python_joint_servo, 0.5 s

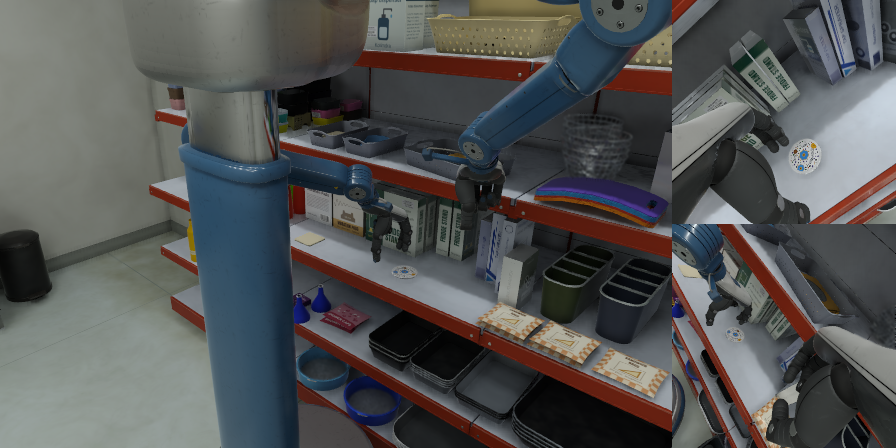R joints -47 74 -20 131 -12 -29 60, 285 -349 312, 0 -1 -100, 88 47 -1, 15, tips 24 41 155, 25 92 156, 9 62 105, -14 57 94, -30 56 85. L joints -13 6 -43 89 146 50 -126, 404 -39 96, -1 -1 -100, -100 7 1, 96, tips 21 -8 177, 34 -125 178, 9 -126 178, -14 -57 93, -31 -56 84. Torso joints 849. Camera -749 -886 809, 67 63 -40, 68 -73 -1
right.servo_j([-0.818, 1.293, -0.340, 2.289, -0.207, -0.506, 1.039])
right.gripper.move(0.015)
right.move_thumb(0.024, 0.041, 0.155)
right.move_index(0.025, 0.092, 0.156)
right.move_middle(0.009, 0.062, 0.105)
right.move_ring(-0.014, 0.057, 0.094)
right.move_little(-0.030, 0.056, 0.085)
left.servo_j([-0.225, 0.110, -0.745, 1.556, 2.554, 0.865, -2.197])
left.gripper.move(0.096)
left.move_thumb(0.021, -0.008, 0.177)
left.move_index(0.034, -0.125, 0.178)
left.move_middle(0.009, -0.126, 0.178)
left.move_ring(-0.014, -0.057, 0.093)
left.move_little(-0.031, -0.056, 0.084)
torso.move(0.849)

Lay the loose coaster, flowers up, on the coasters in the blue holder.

right.servo_j([-0.822, 1.293, -0.339, 2.291, -0.209, -0.507, 1.040])
right.move_index(0.024, 0.092, 0.157)
right.move_little(-0.029, 0.056, 0.084)
left.servo_j([-0.099, 0.013, -0.718, 1.265, 2.515, 0.735, -2.132])
left.gripper.move(0.097)
left.move_little(-0.030, -0.056, 0.084)
